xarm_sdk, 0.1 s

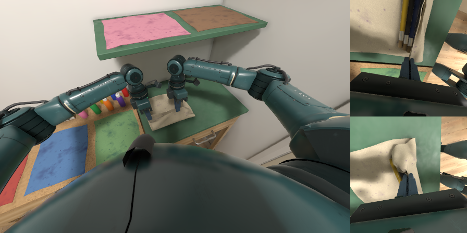R 460 -111 861, -18 2 -98, -97 -18 18, 3. L 438 30 864, -17 -9 -98, -97 -17 19, 2. Base. Head -13 54. Camera 100 -17 1308, 57 -13 -81, -22 -97 0
right.set_servo_cartesian([459.7, -110.9, 861.5, 169.7, 2.9, -80.3])
right.set_gripper_position(21)
left.set_servo_cartesian([437.6, 30.4, 864.2, 169.3, -3.5, -79.7])
left.set_gripper_position(15)
base.move(0.0, 0.0, 0.0)
head.move(-12.9, 54.2)

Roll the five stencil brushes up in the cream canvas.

right.set_servo_cartesian([462.3, -110.2, 859.4, 167.5, 2.8, -80.4])
right.set_gripper_position(25)
left.set_servo_cartesian([442.4, 31.6, 862.1, 167.1, -3.6, -79.5])
left.set_gripper_position(23)
